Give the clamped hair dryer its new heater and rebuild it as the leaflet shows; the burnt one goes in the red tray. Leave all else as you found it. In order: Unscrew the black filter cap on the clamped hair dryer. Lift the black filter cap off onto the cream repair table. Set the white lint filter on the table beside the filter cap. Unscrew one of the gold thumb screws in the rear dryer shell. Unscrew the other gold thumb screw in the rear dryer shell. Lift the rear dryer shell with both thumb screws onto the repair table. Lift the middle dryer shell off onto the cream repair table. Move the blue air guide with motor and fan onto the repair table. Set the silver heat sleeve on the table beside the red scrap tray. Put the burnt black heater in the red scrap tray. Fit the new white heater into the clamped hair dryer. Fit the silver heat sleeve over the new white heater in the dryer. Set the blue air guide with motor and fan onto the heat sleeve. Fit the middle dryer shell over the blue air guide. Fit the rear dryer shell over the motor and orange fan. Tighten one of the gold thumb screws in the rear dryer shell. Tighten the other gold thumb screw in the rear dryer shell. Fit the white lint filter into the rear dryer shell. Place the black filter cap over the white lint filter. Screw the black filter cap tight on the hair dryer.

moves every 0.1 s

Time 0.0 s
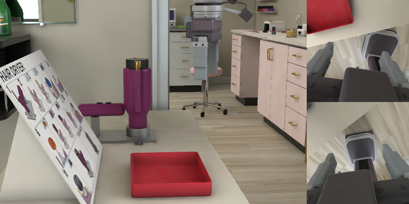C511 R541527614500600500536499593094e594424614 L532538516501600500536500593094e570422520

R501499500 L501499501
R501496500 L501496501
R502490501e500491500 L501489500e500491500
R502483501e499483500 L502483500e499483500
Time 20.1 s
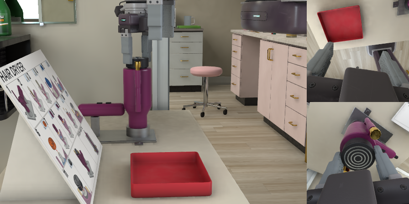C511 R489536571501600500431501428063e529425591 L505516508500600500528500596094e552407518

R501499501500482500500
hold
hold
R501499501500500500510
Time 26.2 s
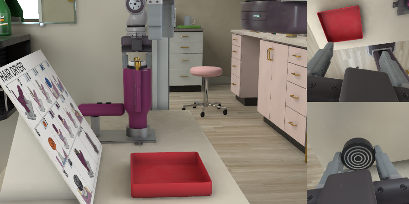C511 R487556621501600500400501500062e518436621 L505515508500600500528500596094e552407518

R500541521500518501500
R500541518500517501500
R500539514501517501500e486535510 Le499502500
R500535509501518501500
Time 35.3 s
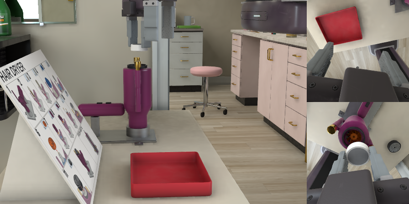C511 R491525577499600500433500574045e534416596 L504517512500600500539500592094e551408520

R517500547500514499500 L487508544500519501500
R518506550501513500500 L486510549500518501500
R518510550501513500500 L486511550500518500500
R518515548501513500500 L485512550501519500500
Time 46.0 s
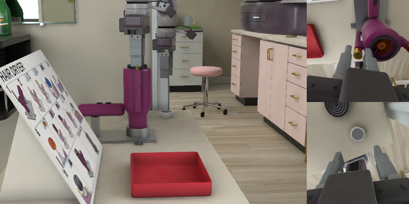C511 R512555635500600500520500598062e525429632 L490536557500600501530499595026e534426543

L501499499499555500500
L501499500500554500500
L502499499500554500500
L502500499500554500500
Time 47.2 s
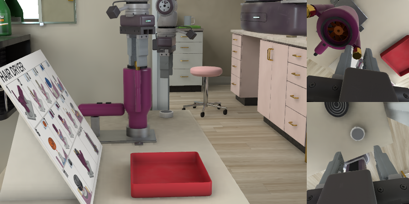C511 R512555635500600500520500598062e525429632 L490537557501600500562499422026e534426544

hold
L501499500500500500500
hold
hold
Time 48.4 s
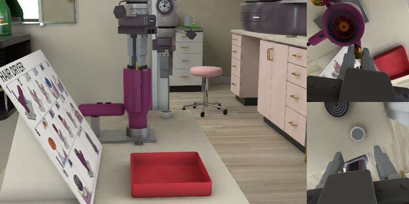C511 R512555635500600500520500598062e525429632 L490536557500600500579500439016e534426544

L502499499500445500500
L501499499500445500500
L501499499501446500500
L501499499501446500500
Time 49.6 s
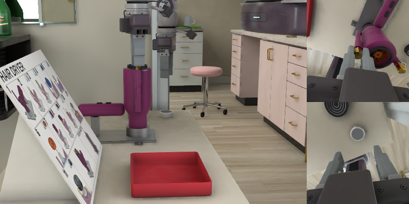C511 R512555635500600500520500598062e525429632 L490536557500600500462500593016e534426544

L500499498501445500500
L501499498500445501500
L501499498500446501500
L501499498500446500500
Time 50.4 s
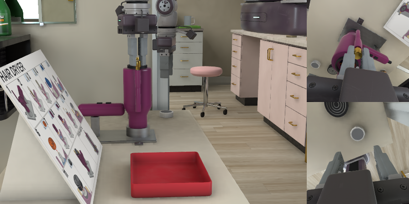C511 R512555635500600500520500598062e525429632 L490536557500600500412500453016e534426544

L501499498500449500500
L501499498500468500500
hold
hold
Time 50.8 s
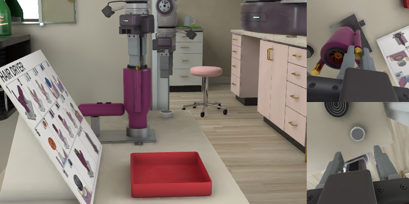C511 R512555635500600500520500598062e525429632 L490536557500600500444500417016e534426544

L502499498500500500500
hold
L502499498500501500510
hold
hold
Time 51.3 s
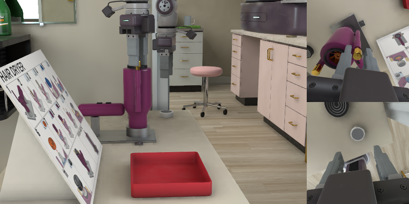C511 R512555635500600500520500598062e525429632 L490536557500600500444500417026e534426544

hold
L500500500500504500500
L500500500500523501500
L501499499500544501500
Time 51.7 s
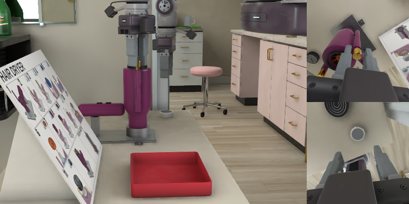C511 R511555635500600500520500598062e525429632 L490536557500600499426499433026e534426544

L502499499500553500500
L501499499500554500500
L501499499500554500500
L501499500500555500500
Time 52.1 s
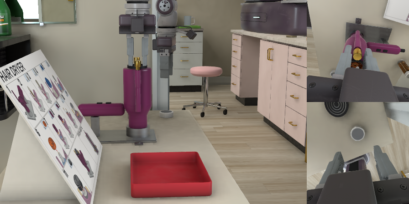C511 R512555635500600500520500598062e525429632 L490536557500600500400500499026e534426544

L501499500500555500500
L501499499500554500500
L501499499500555500500
L501499499500555500500
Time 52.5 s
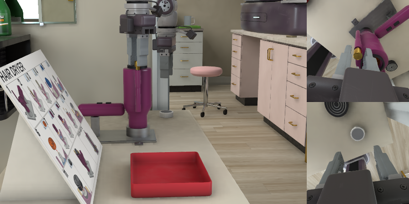C511 R512555635500600500520500598062e525429632 L490536557500600500441500581026e534426544

L501500500500554500500
L501500500500554500500
L501499499499554500500
L501499499499554501500
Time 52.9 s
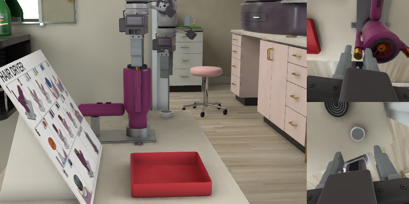C511 R512555635500600500520500598062e525429632 L490536557500600500520500598026e534426544

L501499500500554500500
L501499499500555500500
L501499499500555500500
L501499499500555500500
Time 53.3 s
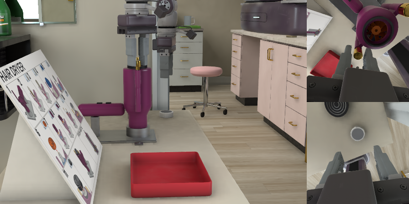C511 R512555635500600500520500598062e525429632 L490536557500600500587499550026e534426544

L501499499500554500500
L501499499500554500500
L501499500500554501500
L501499500500554501500
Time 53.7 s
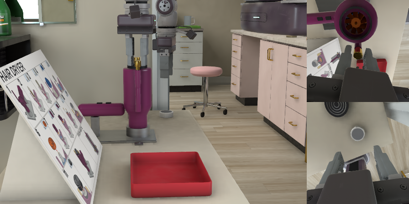C511 R512555635500600500520500598062e525429632 L490536557500600500595500470026e534426544

L502499499499555500500
L501499499499551500500
L501499500500531500500
L501500500501510500500
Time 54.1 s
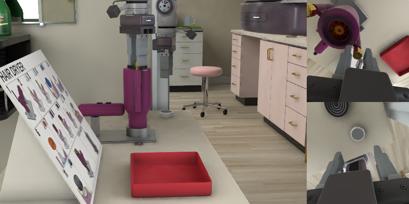C511 R512555635500600500520500598062e525429632 L490536557501600500562499422026e534426544

hold
L501499499
L501499499500499501474
L501499499
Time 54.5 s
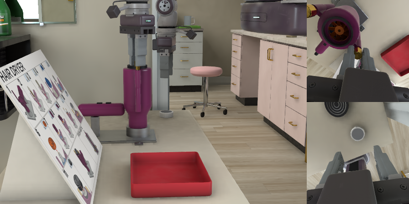C511 R512555635500600500520500598062e525429632 L490536557500600500562500422017e534426544

L501499499500500500500
hold
L501499499500496500500
L501499499500477500500
L501499499500457500500
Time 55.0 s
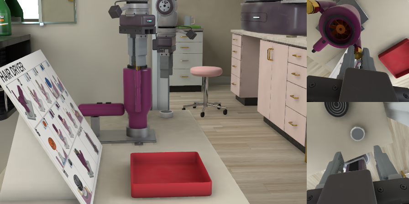C511 R512555635500600500520500598062e525429632 L490536557500600500573500432016e534426544

L501499499500447500500
L501499499500445500500
L501499499500446500500
L501499499501446500500
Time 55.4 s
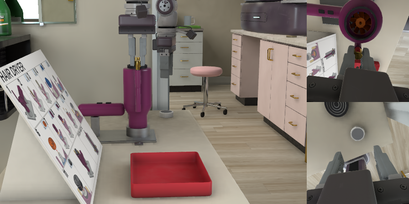C511 R512555635500600500520500598062e525429632 L490536557500600500600500508016e534426544

L501499499501446500500
L501499499501445500500
L500499499501445500500
L500499499501445500500
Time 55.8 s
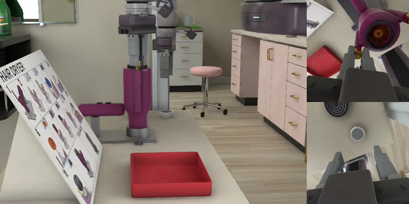C511 R512555635500600500520500598062e525429632 L490536557500600500569500572016e534426544

L500499499501445500500
L500499499501446500500
L500499499501446500500
L500499499501446500500
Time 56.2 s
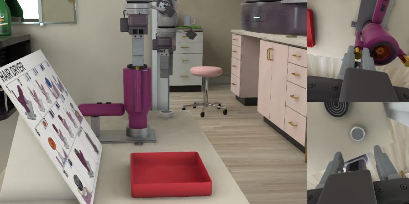C511 R512555635500600500520500598062e525429632 L490536557500600500482500598016e534426544

L500499499501446500500
L500499499500445501500
L500499498500445501500
L500499498501445501500
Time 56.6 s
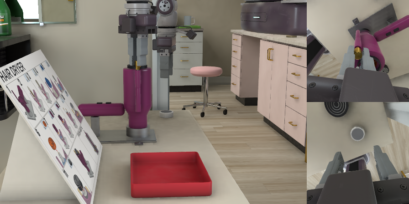C511 R512555635500600500520500598062e525429632 L490536557500600500415500553016e534426544

L500499498500445501500
L500499498500446501500
L501499498500445501500
L501499498500446500500
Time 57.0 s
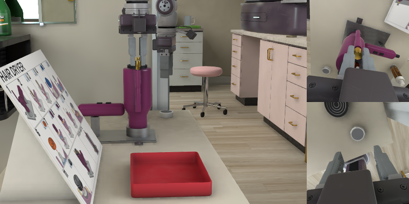C511 R512555635500600500520500598062e525429632 L490536557500600500404500473016e534426544

L501499498500445500500
L501499498500449501500
L501499498500468501500
hold
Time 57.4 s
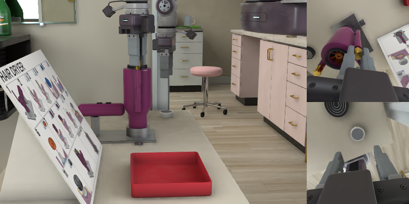C511 R512555635500600500520500598062e525429632 L490536557500600500443500418016e534426544

L501499498500499500500
hold
hold
L501499498500500500510
hold
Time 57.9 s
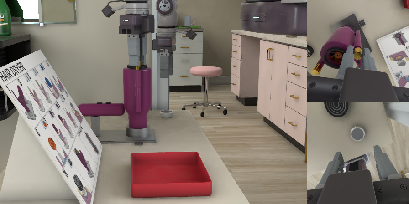C511 R512555635500600500520500598062e525429632 L490536557500600500445500417026e534426544

hold
hold
L502499500500505500500
L501499500500524500500
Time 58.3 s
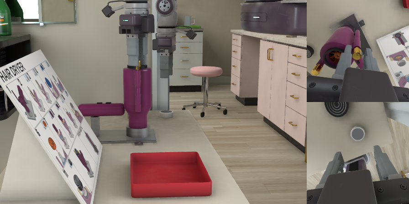C511 R512555635500600500520500598062e525429632 L490536557500600500442500418026e534426544

L501499499500544500500
L501500499500552500500
L501500499500554501500
L501499500500555501500
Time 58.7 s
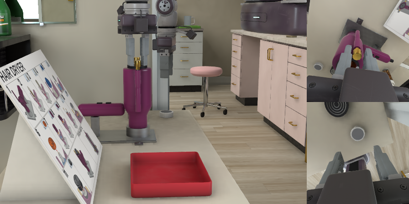C511 R512555635500600500520500598062e525429632 L490536557500600500402500479026e534426544

L501499500500555500500
L501499499500554500500
L501499499500554500500
L501499499500555500500
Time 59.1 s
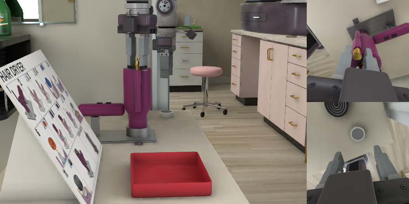C511 R512555635500600500520500598062e525429632 L490536557500600500419500559026e534426544

L501499500500554500500
L501499500499554500500
L501499499499555500500
L502499499500555500500
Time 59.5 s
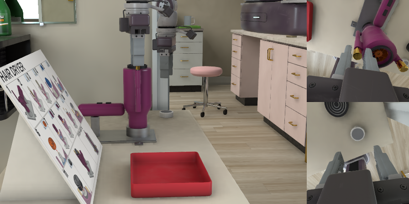C511 R512555635500600500520500598062e525429632 L490536557500600500489500599026e534426544

L502500499500554500500
L501500499500555500500
L501499500500555500500
L501499500500554500500
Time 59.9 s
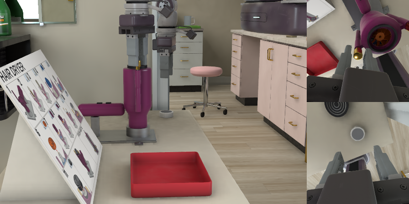C511 R512555635500600500520500598062e525429632 L490536557500600501567499574026e534426544

L501499499500554500500
L501499499500554501500
L501499499500554501500
L501499499499555500500
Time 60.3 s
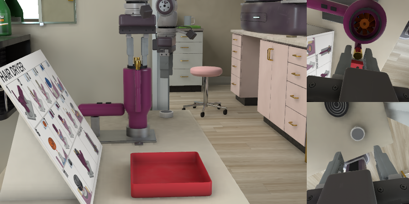C511 R512555635500600500520500598062e525429632 L490536557500600501600500501026e534426544

L501499499499555500500
L501499500500555500500
L501499500500551500500
L501499499500531500500
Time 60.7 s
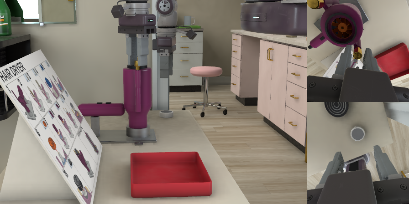C511 R512555635500600500520500598062e525429632 L490536557501600500569499427026e534426544

hold
hold
L501499499500500501500
hold
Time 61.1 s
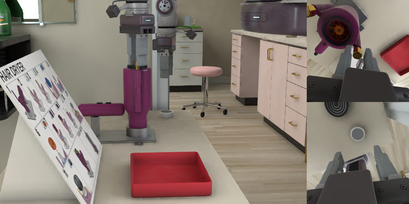C511 R512555635500600500520500598062e525429632 L490536557500600500562499421026e534426544

hold
L501500500500500500474
hold
hold
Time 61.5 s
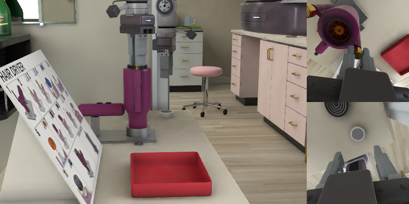C511 R512555635500600500520500598062e525429632 L490536557500600499562499421017e534426544

hold
L501499499501496500500
L501499499501476500500
L501499499500456500500
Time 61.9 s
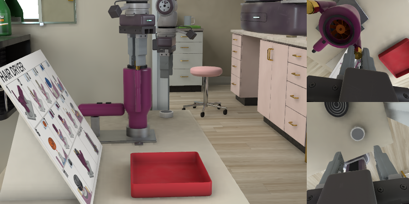C511 R512555635500600500520500598062e525429632 L490536557500600500573500432016e534426544

L501499499500447500500
L501499499500446500500
L501499500500446500500
L501499500501445500500
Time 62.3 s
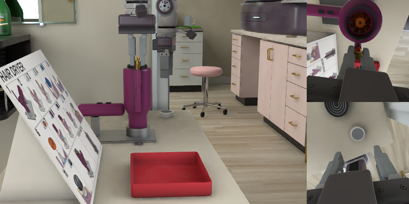C511 R512555635500600500520500598062e525429632 L490536557500600500600500497016e534426544

L501499500501445500500
L500499500501446500500
L500499500501445500500
L500499499501445500500
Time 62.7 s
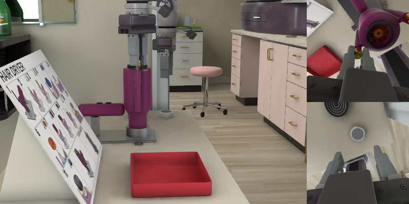C511 R512555635500600500520500598062e525429632 L490536557500600500569500572016e534426544

L500499499501446500500
L500499499501446500500
L500499499500445500500
L500499499500445501500
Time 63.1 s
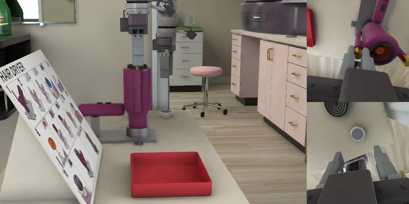C511 R512555635500600500520500598062e525429632 L490536557500600500482500598016e534426544

L500499499501446501500
L500499499501445501500
L500499498500445501500
L500499498500445501500
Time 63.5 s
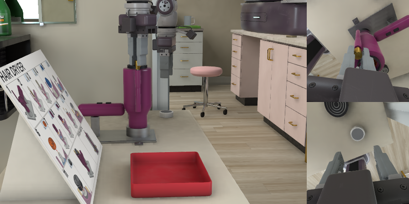C511 R512555635500600500520500598062e525429632 L490536557500600500415500552016e534426544

L500499498500446501500
L500499498500446501500
L500499498500446501500
L501499498500446501500
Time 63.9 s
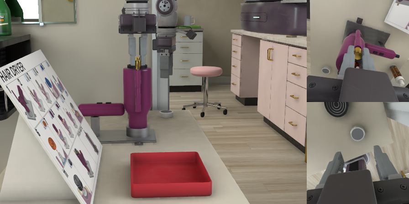C511 R512555635500600500520500598062e525429632 L490536557500600500404500473016e534426544

L501499498500445501500
L501499498500449500500
L501499498500468500500
L501499498500489501500
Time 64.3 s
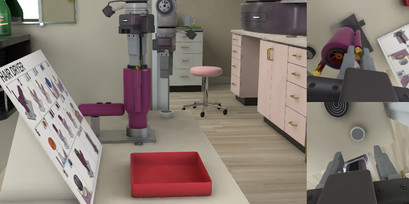C511 R512555635500600500520500598062e525429632 L490536557500600500443500418016e534426544

hold
hold
L501499498500501500510
hold
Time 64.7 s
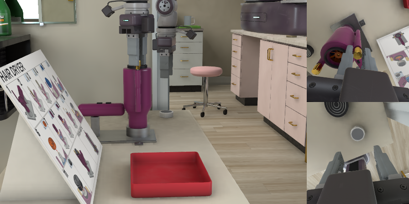C511 R512555635500600500520500598062e525429632 L490536557500600500444500417026e534426544

L501499499500504500500
L501499500500522501500
L501499500500542501500
L502499499499552500500
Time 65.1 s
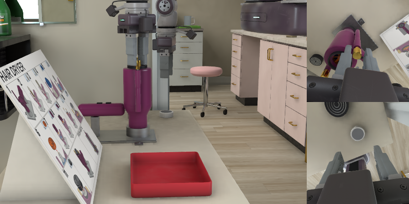C511 R512555635500600500520500598062e525429632 L490536557500600500420500440026e534426544

L502500499499552500500
L501500499500553500500
L501499499500552500500
L501499499500552500500
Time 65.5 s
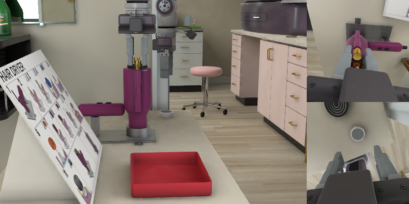C511 R512555635500600500520500598062e525429632 L490536557499600500401500517026e534426544

L501499500500552500500
L501499500500553500500
L501499499500553500500
L501499499500552500500
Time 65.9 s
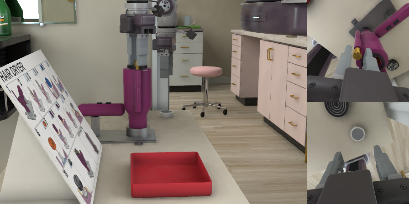C511 R512555635500600500520500598062e525429632 L490536557500600500443500582026e534426544

L501499499500553500500
L501499499500553500500
L501500500499552500500
L501500500499552500500
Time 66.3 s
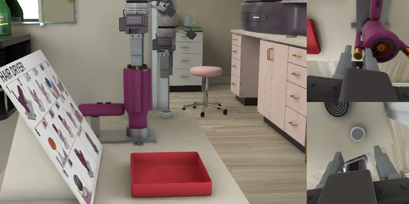C511 R512555635500600500520500598062e525429632 L490536557500600500521500598026e534426544

L501499499500553500500
L501499499500552500500
L502499499500553500500
L501499499500552500500
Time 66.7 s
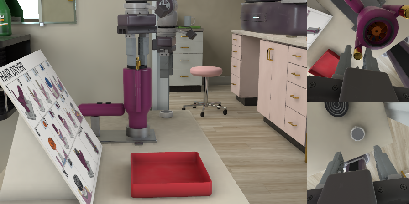C511 R512555635500600500520500598062e525429632 L490536557500600500585499553026e534426544

L501499499500553500500
L501499500500552501500
L501499500500552501500
L501499499500552500500
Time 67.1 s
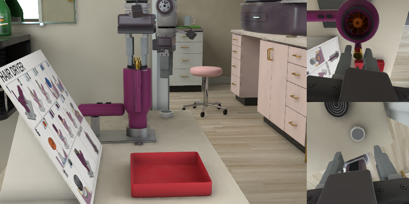C511 R512555635500600500520500598062e525429632 L490536557500600500597500476026e534426544

L501499499500553500500
L501499499500553500500
L501499499500553501500
L501499500500553501500
